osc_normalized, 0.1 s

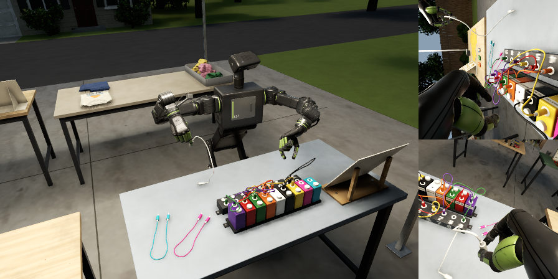R 492 -433 296, -2 29 -96, 100 1 -1, 1, tips 16 35 124, 16 57 126, 7 45 63, -10 43 57, -22 41 51. L 679 -24 239, 66 -26 -70, 37 93 0, 13, tips 15 -27 124, 16 -66 126, 7 -44 74, -10 -40 66, -21 -39 59. Base. Camera 1605 -650 935, -84 23 -49, 29 96 -4

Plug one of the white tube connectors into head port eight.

[0.027, 0.079, -0.084, 0.030, 0.003, -0.067, 1.00, 0.000, -0.011, 0.003, -0.001, 0.010, 0.001, 0.000, 0.000, 0.000, 0.000, 0.000, 0.000, 0.000, 0.000, 0.000, 0.000, 0.000, 0.000, 0.000, 0.000, 0.000, 0.73, 0.000, 0.000, 0.000, 0.000, 0.000, 0.000, 0.000, 0.000, 0.000, 0.000, 0.000, 0.000, 0.000, 0.000, 0.000, 0.000, 0.000, 0.000]
